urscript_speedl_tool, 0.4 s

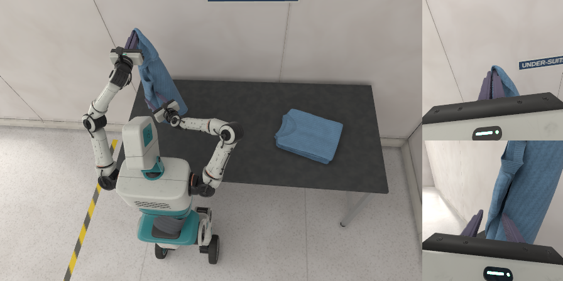R -432 1309 1057, -61 18 77, 78 0 62, 56. L -417 934 1110, 12 4 99, 99 0 -12, 4. Base. Camera 2553, -8 86 51, 100 9 0

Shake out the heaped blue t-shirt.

speedl(in_tool([0.002, 0.011, 0.079, 0.14, 0.06, -0.03]), a=5) # right
rq_move(144) # right
speedl(in_tool([0.000, 0.000, 0.000, 0.00, 0.00, 0.00]), a=5) # left
rq_move(245) # left
set_base([0.000, 0.000, 0.000])
